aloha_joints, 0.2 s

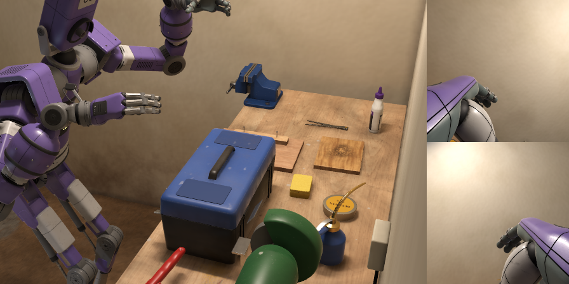R joints 38 56 20 139 -124 48 -110, 471 -219 377, 60 71 -35, 74 -33 59, 86, tips 15 -4 124, 21 97 126, 4 97 125, -12 98 122. L joints 78 52 6 123 73 -68 98, 476 212 509, 39 -92 -5, -92 -38 -11, 96, tips 15 12 123, 21 -106 124, 4 -106 125, -13 -107 122. Torso joints 435. Camera 1086 -1348 1008, -31 81 -50, 94 35 -2
[1.367, 0.901, 0.107, 2.146, 1.283, -1.195, 1.704, 1.00, 0.015, 0.012, 0.123, 0.021, -0.106, 0.124, 0.004, -0.106, 0.125, -0.013, -0.107, 0.122, 0.666, 0.982, 0.354, 2.431, -2.168, 0.839, -1.915, 0.90, 0.015, -0.004, 0.124, 0.021, 0.097, 0.126, 0.004, 0.097, 0.125, -0.012, 0.098, 0.122, 0.435]

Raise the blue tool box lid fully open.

[1.366, 0.900, 0.108, 2.146, 1.283, -1.194, 1.704, 1.00, 0.015, 0.012, 0.123, 0.021, -0.106, 0.124, 0.004, -0.106, 0.125, -0.013, -0.107, 0.122, 0.623, 0.937, 0.209, 2.414, -2.302, 0.704, -2.071, 0.90, 0.015, -0.004, 0.124, 0.021, 0.097, 0.126, 0.004, 0.097, 0.125, -0.012, 0.098, 0.122, 0.435]
